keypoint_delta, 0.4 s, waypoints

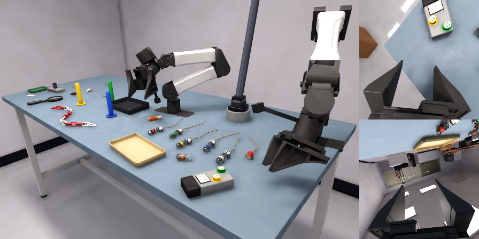R -186 300 1009, -35 24 -91, 93 -5 -37, 75. L 205 351 548, -45 85 -28, 11 36 93, 75. Camera 1229, -2 37 93, 100 5 0

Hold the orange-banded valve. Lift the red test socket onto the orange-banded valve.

R500501498511503496495501504 L500502504506500495499506513
